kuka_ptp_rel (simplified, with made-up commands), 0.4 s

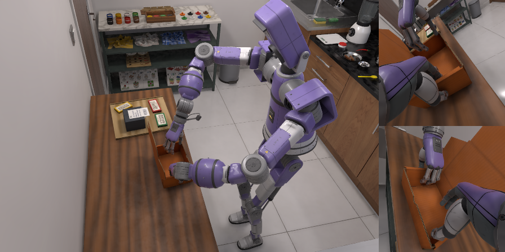R joints 99 32 -120 92 65 -26 34, 496 -53 927, -2 -2 -100, 71 71 -3, 60, tips 15 10 124, 21 85 125, 4 84 125, -13 85 121. L joints 70 32 -78 61 106 -55 -69, 509 112 876, 0 -1 -100, -13 99 -1, 16, tips 16 -37 122, 21 -67 125, 5 -68 125, -13 -68 121. Torso joints 526. Base. Camera 668 978 2030, -17 -72 -67, -98 20 2

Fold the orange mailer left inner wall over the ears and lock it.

R: PTP_REL {A1 -7.98, A2 2.56, A3 11.34, A4 17.23, A5 -28.53, A6 -22.22, A7 32.48}
R: GRIP(60.3)
L: PTP_REL {A1 -0.06, A2 -0.02, A3 0.00, A4 -0.07, A5 0.03, A6 0.00, A7 -0.07}
L: GRIP(0.0)
